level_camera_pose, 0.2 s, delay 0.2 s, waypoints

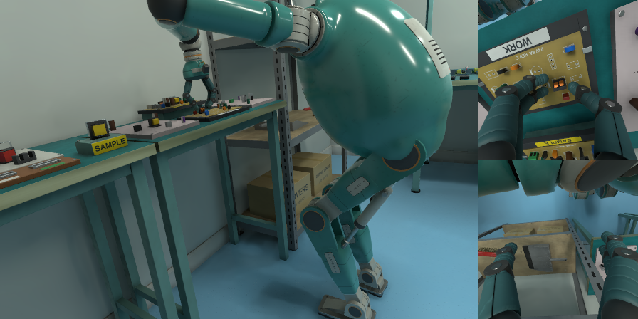R 369 -86 1343, 0 100 1, -62 1 -79, 126, tips 0 -75 146, 12 74 147, -12 74 147. L -143 102 1033, 3 100 3, -84 4 -55, 30, tips 0 24 145, 12 -23 147, -12 -23 147. Base. Camera 949, -4 29 96, 99 12 0
R592478586500600501438501421126t500500500i500500500m500500500 L464526508503600503416504445030t500500500i500500500m500500500 B500500500

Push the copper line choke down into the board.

R592478586500600500438500421126 L465522509503600503416504446031t500501501m500499500
